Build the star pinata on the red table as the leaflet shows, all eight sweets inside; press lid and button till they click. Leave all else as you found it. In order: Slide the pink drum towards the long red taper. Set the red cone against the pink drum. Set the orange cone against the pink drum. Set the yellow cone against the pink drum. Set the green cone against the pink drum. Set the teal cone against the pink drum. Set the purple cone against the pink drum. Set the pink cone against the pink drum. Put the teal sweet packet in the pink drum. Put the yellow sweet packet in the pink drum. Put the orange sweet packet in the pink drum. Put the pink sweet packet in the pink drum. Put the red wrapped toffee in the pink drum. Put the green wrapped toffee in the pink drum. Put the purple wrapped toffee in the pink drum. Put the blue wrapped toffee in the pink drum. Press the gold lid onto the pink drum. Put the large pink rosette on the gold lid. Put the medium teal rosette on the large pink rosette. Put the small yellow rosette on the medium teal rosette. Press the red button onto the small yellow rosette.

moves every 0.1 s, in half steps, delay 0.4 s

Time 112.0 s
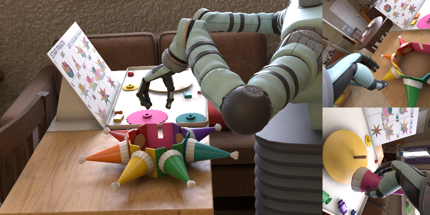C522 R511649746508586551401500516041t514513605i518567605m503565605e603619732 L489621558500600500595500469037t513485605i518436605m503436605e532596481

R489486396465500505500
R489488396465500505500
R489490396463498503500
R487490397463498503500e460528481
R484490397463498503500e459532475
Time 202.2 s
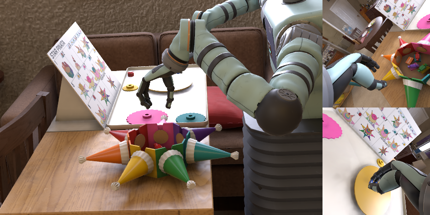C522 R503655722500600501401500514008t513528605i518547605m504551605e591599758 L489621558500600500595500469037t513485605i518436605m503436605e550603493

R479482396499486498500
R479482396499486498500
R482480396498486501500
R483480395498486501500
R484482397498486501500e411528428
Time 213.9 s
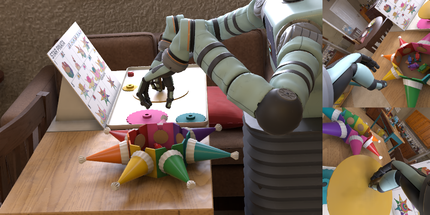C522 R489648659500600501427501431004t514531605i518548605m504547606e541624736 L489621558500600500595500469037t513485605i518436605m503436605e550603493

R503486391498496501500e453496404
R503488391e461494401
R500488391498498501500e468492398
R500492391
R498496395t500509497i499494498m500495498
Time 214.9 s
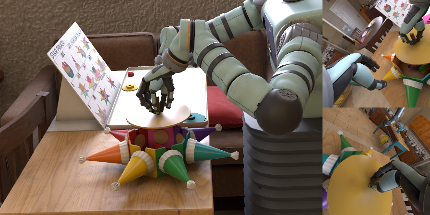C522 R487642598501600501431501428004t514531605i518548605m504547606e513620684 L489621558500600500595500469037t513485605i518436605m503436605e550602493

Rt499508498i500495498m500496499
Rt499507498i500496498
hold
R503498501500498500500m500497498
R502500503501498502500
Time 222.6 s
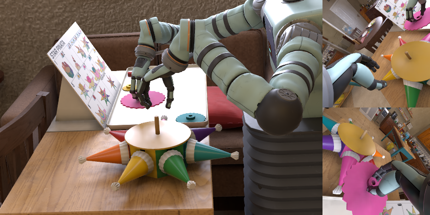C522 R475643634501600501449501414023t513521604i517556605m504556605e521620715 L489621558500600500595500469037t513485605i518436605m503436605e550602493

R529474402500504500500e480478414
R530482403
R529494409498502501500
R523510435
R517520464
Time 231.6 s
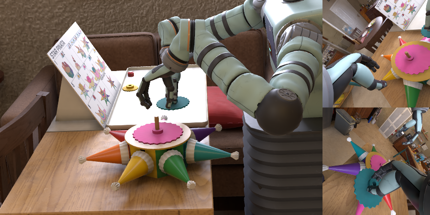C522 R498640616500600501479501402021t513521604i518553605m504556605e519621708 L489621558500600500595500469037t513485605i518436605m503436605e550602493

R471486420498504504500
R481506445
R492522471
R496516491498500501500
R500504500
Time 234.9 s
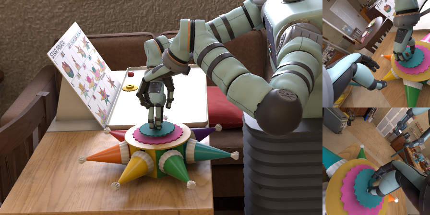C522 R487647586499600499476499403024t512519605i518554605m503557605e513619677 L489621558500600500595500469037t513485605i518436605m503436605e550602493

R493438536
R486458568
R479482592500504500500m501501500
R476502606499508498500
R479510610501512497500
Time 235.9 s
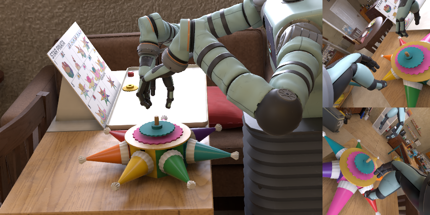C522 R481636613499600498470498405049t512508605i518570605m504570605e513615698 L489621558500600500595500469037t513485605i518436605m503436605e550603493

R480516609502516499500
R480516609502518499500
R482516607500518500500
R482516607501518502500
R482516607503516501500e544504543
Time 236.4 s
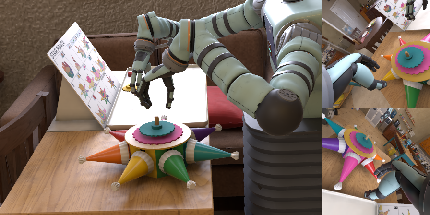C522 R475641642499600499456499410049t512508605i518570605m504570605e523619719 L489621558500600500595500469037t513485605i518436605m503436605e550603493

R484516606502516499500e541504535
R484516606502518499500
R484514606500518500500
R482514605500516500500
R482514605502514499500
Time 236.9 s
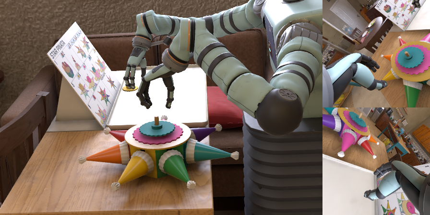C522 R470646672499600499442499418049t512508605i518570605m504570605e536620734 L489621558500600500595500469037t513485605i518436605m503436605e550603493

R482516605503514501500
R484516606503514501500
R484514606500514500500
R482516605500512500500
R483520602
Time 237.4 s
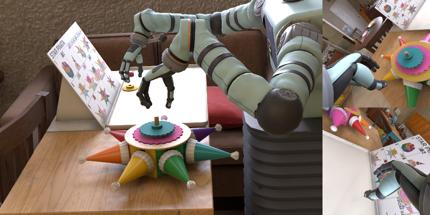C522 R464651701500600499431499428049t512508605i518570605m504570605e546619742 L489621558500600500595500469037t513485605i518436605m503436605e550603493

R484522593503502501500
R488526567
R493528536
R499518516
hold
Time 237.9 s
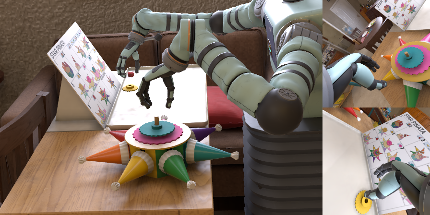C522 R459657733500600499424499435049t512508605i518570605m504570605e547618743 L489621558500600500595500469037t513485605i518436605m503436605e550603493

hold
hold
hold
hold
R501496497
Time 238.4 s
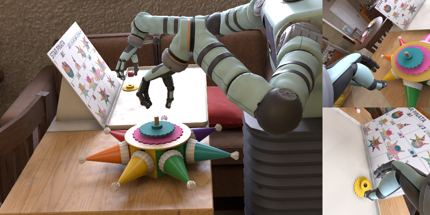C522 R458662738500600500424500435049t512508605i518570605m504570605e545619741 L489621558500600500595500469037t513485605i518436605m503436605e550603493

R499496496
hold
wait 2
R503522498t500505500i500495500m500495500
R503546498
R503544498i500495500m500495500
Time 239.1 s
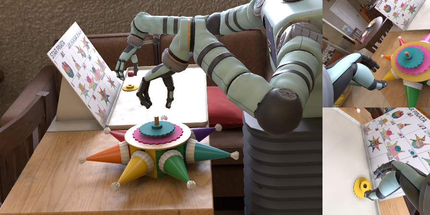C522 R458662737500600500424500435049t512508605i518570605m504570605e545619741 L489621558500600500595500469037t513485605i518436605m503436605e550603493

R504530499501500502500t500504500i500495500m500495500
R503512498t500504500i500495500m500495500
Rt500504500i500495500m500495500
Rt500504500i500495500m500495500
Rt500505500i500495500m500495500
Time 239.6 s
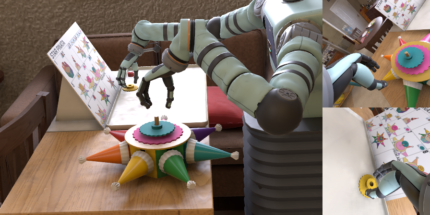C522 R458670737500600500424500435040t512513605i518565605m504565605e545623739 L489621558500600500595500469037t513485605i518436605m503436605e550603493

Rt500505500i500495500m500495500
Rt500505500i500494500m500495500
Rt500500499i500494500m500499500
R503498501t500504499i499498499m500498499
Rt501509498i499497498m500497498
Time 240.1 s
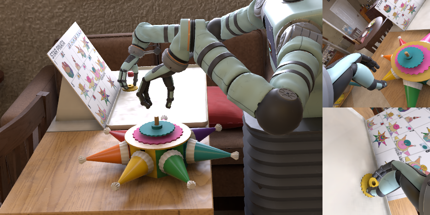C522 R458671737500600500424500435026t513519605i518557605m504557606e545624739 L489621558500600500595500469037t513485605i518436605m503436605e550603493

Rt501513497i499496498
R502492496t501510498i500496499
R506472484
R512452468
R518452439i500495499m500496499
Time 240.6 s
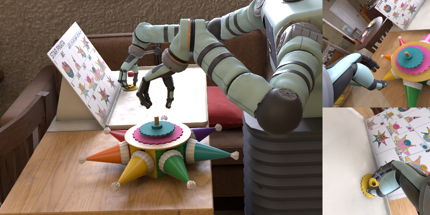C522 R458671737500600500424500435023t513519604i518554605m504555605e545624739 L489621558500600500595500469037t513485605i518436605m503436605e550603493

R525460412500498500500t501510498i500494498
R527464401t501511498
R525466400497498499500i499494498m500495499
R523470399497496499500
R523470399
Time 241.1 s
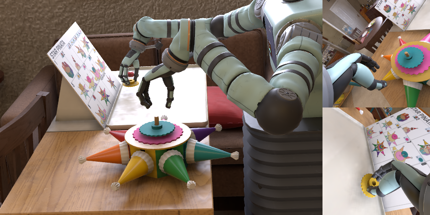C522 R461663727499600501424500435022t513520604i518555605m504556605e549622742 L489621558500600500595500469037t513485605i518436605m503436605e550603493

R522470398e481504486
R522470398497498499500e473506482
R520470399498496501500e468504478
R521470400
R520470399
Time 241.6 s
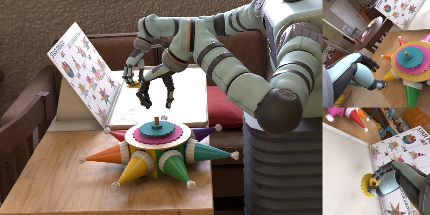C522 R467655699499600501425500433022t513521604i517554605m503555606e550620744 L489621558500600500595500469037t513485605i518436605m503436605e550603493

R520472399499496498500
R519470401
R519472401
R520472399498498501500e449502443
R520472399498496501500
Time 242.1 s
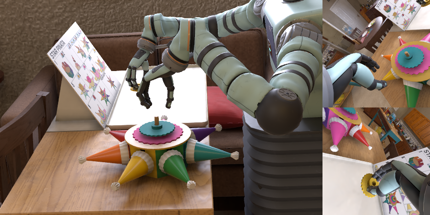C522 R472648671499600501427500432022t513521604i517554605m503556606e541621738 L489621558500600500595500469037t513485605i518436605m503436605e550603493

R519472401
R519472401500498500500t500511497
R520474399498498501500
R520474399498498501500
R521476400498496501500e464488416
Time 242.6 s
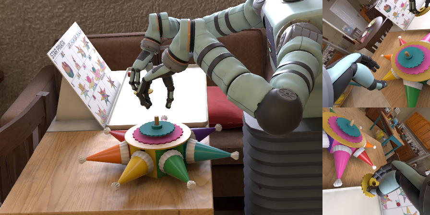C522 R476641643499600501429500430022t513521604i517554605m503556606e527619724 L489621558500600500595500469037t513485605i518436605m503436605e550602493

R521476400e470490411
R521478400
R521482400500498500500
R520486403
R521492410
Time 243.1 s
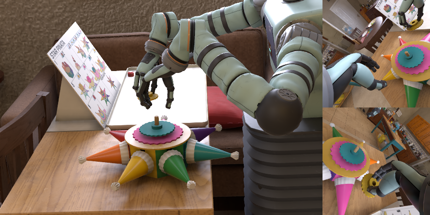C522 R481635615499600501430500428022t512521604i517554605m503556606e514614703 L489621558500600500595500469037t513485605i518436605m503436605e550602493

R518506434
R512514460
R506510484
hold
R502498503498500501500
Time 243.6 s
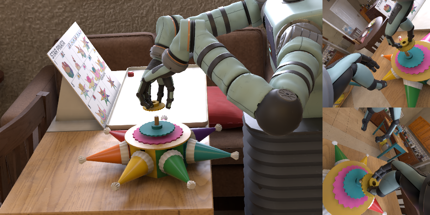C522 R486632589500600502431501428022t512521604i517554605m503556606e509609678 L489621558500600500595500469037t513485605i518436605m503436605e550602493

hold
R502498503498500501500
R502502503
R503506505498500501500
R503510505
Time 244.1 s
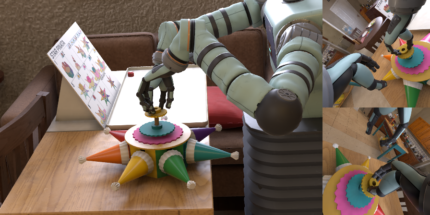C522 R486635585499600501431500428022t512521604i517554605m503556606e510610673 L489621558500600500595500469037t513485605i518436605m503436605e550602493

R502510503
R502514503
R504516502
R503518501
R501518502
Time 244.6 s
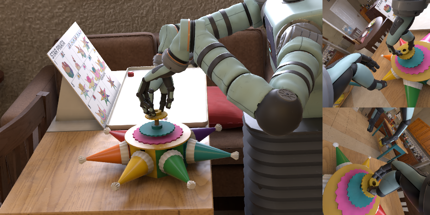C522 R487637585498600500431499428022t512521604i517554605m503556606e510612674 L489621558500600500595500469037t513485605i518436605m503436605e550602493

R502512503
R502506503
hold
R503498501
Rt500511498i500494499m500495498
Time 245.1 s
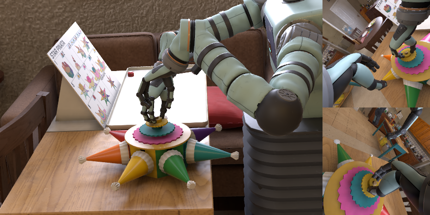C522 R487642585498600500431499428022t512521604i517554605m503556606e511615675 L489621558500600500595500469037t513485605i518436605m503436605e550602493

hold
hold
hold
R503498505
hold
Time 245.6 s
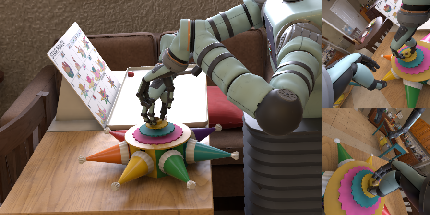C522 R487643585498600500431499428022t512521604i518554605m503555606e512616675 L489621558500600500595500469037t513485605i518436605m503436605e550602493

hold
R502498503
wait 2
Rt500505499i500497499m500497499
R504496502t500501500i500499500m500499500
Rt500499500i500501500m500501500
Rt500498500i500502500m500502500
Rt500498500i500502500m500502500
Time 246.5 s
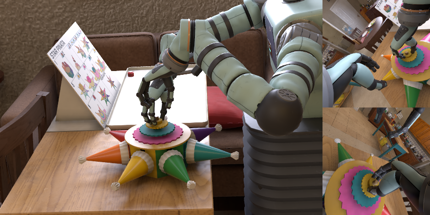C522 R487643586498600500431499428022t512521604i518554605m503556606e511616675 L489621558500600500595500469037t513485605i518436605m503436605e550602493

R502490503t500497500i500503500m500503500
R502464506t500493500i500509500m500508500
R501440516501504502500t501491500i500511500m500510500
R496454551500514500500t501494500
R489482590500524500500e499502569
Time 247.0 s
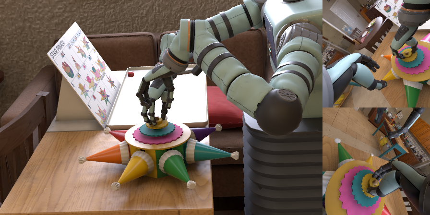C522 R487643586498600500431499428027t512518605i518557606m503559606e511616675 L489621558500600500595500469037t513485605i518436605m503436605e550602493

R486498610500530500500m500501499
R484506613500532500500
R483510612500532500500
R483510609502534499500
R483510609502536499500
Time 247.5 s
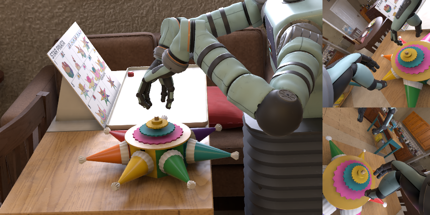C522 R485634599498600500422498437046t512510605i518568606m503569606e510611684 L489621558500600500595500469037t513485605i518436605m503436605e550602493

R481510610502536499500
R481512610502536499500e533502572
R481512610500538500500e537504567
R480512609500540500500e539500563
R480512609502538499500e538496559
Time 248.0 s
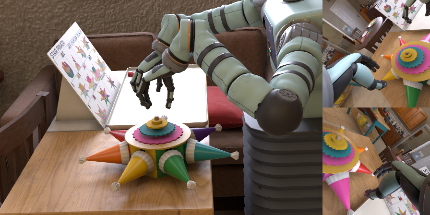C522 R480637629498600500406498465046t512510605i518568606m503569605e515612707 L489621558500600500595500469037t513485605i518436605m503436605e550603493

R480512609502538499500
R481512606500538500500
R481510603500538500500
R481510603502540499500
R481510603502538499500
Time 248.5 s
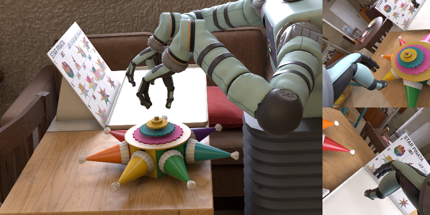C522 R475641659498600500400498499046t513510605i518568606m503569605e525612726 L489621558500600500595500469037t513485605i518436605m503436605e550603493

R483510602500538500500
R483510602501538502500
R483510602501538502500
R484510603500538500500
R482510605500538500500
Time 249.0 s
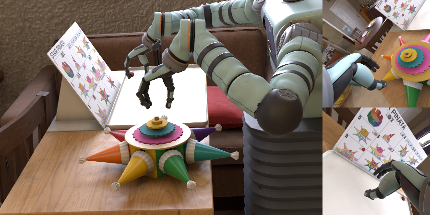C522 R468645690499600500408499539046t513510605i518568606m503569605e537609739 L489621558500600500595500469037t513485605i518436605m503436605e550603493

R482510605502538499500
R485512605502536499500
R485512608501536502500
R484512606501536502500
R485512605501536502500
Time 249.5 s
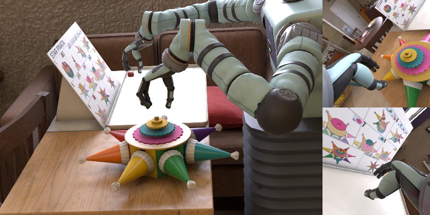C522 R464648716500600500425500566046t513510605i518568606m503569605e543607744 L489621558500600500595500469037t513485605i518436605m503436605e550603493

R487514604501534502500
R488514606503532501500
R488516606503532501500
R488520603501530502500
R490522594501526502500
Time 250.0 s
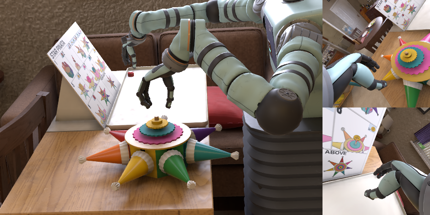C522 R459653746500600499452500588046t513510605i518568606m503569605e544607745 L489621558500600500595500469037t513485605i518436605m503436605e550603493

R496526568503520501500
R500528539503512501500
R499516516
hold
R503496498
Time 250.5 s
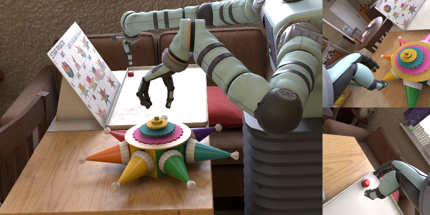C522 R456659773500600499478501598046t513510605i518568606m503569605e537608739 L489621558500600500595500469037t513485605i518436605m503436605e550603493

hold
hold
hold
hold
R501496497
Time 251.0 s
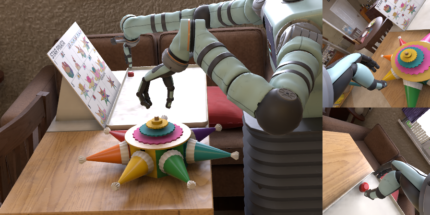C522 R456662777500600500481500598046t513510605i518568606m503569605e534610736 L489621558500600500595500469037t513485605i518436605m503436605e550603493

R499496496
hold
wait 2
R505524497t500505500i500495500m500495500
R508550497500502500500
R506546498t500505500i500494500m500495500
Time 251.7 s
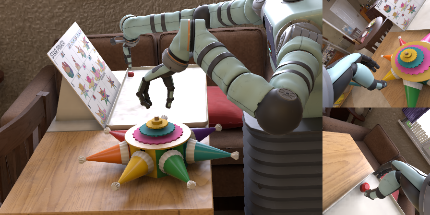C522 R456662776500600500481500598046t513510605i518568606m503569605e533610736 L489621558500600500595500469037t513485605i518436605m503436605e550603493

R503530498t500504500i500494500m500495500
R503514498t500504500i500494500m500495500
Rt500504500i500493500m500495500
Rt500505500i500493500m500495500
Rt500505499i500493499m500495500
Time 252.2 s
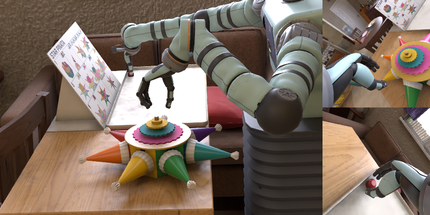C522 R456671776500600500482500598036t513515605i518563606m503563605e532613734 L489621558500600500595500469037t513485605i518436605m503436605e550603493

Rt500505500i500493499m500495500
Rt500500499i500498500m500495500
Rm500495500
Rm500495500
Rt501509499i499494498m501499499
